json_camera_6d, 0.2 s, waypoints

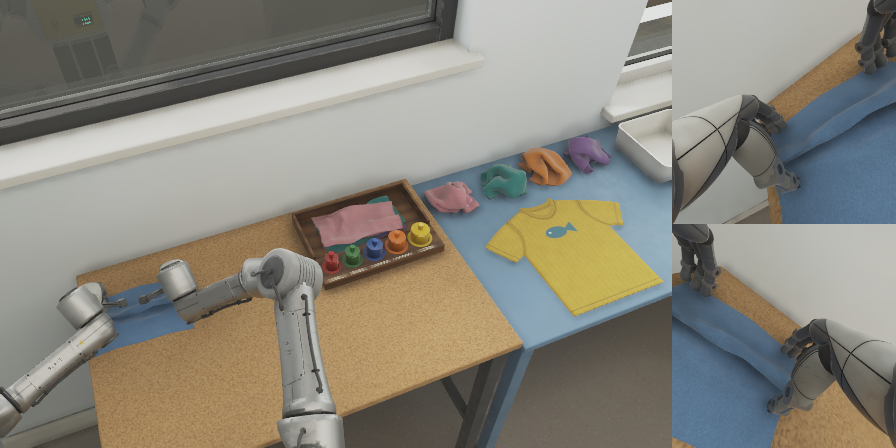R -426 185 1644, -2 63 77, -38 -72 58, 76, tips 11 4 134, 25 96 135, 7 96 135, -11 97 131. L -600 232 1605, -1 64 77, 38 71 -59, 76, tips 11 -4 134, 25 -96 135, 6 -97 135, -12 -97 132. Base. Camera 1338, -2 -68 -73
{"right": {"position": [-0.426, 0.185, 1.644], "rotation": [-0.926, 0.281, -0.251, -0.377, -0.721, 0.582], "gripper": 0.076, "thumb": [0.011, 0.004, 0.134], "index": [0.025, 0.096, 0.135], "middle": [0.007, 0.096, 0.135], "ring": [-0.011, 0.097, 0.131]}, "left": {"position": [-0.600, 0.232, 1.605], "rotation": [0.925, -0.286, 0.249, 0.379, 0.715, -0.588], "gripper": 0.076, "thumb": [0.011, -0.004, 0.134], "index": [0.025, -0.096, 0.135], "middle": [0.006, -0.097, 0.135], "ring": [-0.012, -0.097, 0.132]}, "base": [0.000, 0.000, 0.000]}

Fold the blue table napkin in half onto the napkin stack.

{"right": {"position": [-0.428, 0.182, 1.649], "rotation": [-0.926, 0.281, -0.251, -0.377, -0.725, 0.577], "gripper": 0.061, "thumb": [0.012, 0.010, 0.134], "index": [0.025, 0.096, 0.135], "middle": [0.007, 0.096, 0.135], "ring": [-0.011, 0.098, 0.131]}, "left": {"position": [-0.602, 0.229, 1.611], "rotation": [0.925, -0.287, 0.248, 0.379, 0.721, -0.581], "gripper": 0.062, "thumb": [0.012, -0.010, 0.134], "index": [0.025, -0.096, 0.135], "middle": [0.006, -0.097, 0.135], "ring": [-0.012, -0.098, 0.132]}, "base": [0.000, 0.000, 0.000]}
